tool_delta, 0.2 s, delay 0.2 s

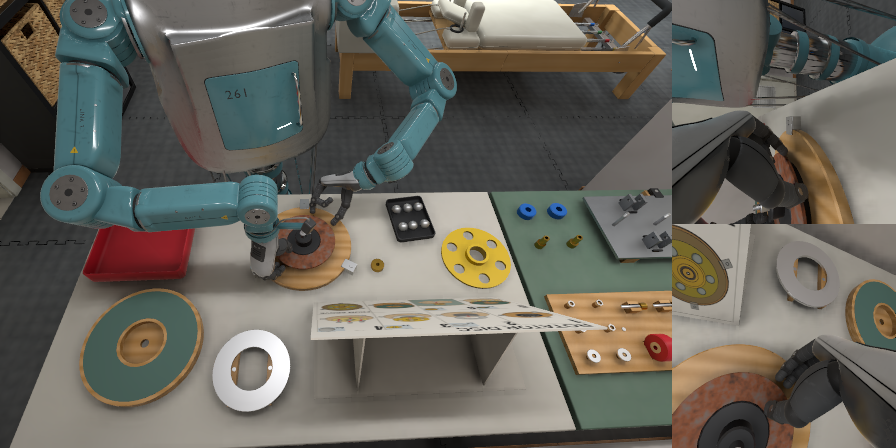R -94 686 365, 29 84 46, -45 55 -71, 29, tips 15 25 124, 21 69 125, 4 69 125. L -7 694 496, -35 78 -51, 84 3 -53, 30, tips 16 -16 124, 15 -77 125, 6 -44 75. Base. Camera 736, 3 83 56, 100 -3 0

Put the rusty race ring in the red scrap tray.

R500504506500500500501t500500500i500500500m500500500 L507501510500500500499t500499500i500500500m500500500 B500500500
